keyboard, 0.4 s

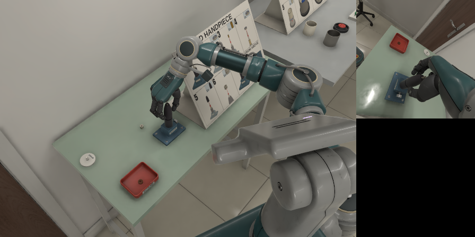R -53 750 650, -1 100 0, -79 -1 -61, 32, tips 15 23 124, 24 71 125, 6 71 125, -10 40 66, -22 39 60. Base. Camera 864, -2 77 64, 100 3 0

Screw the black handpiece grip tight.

> d1 r1 x2 thumb 0 2 0 index 0 -2 0 middle 0 -2 0
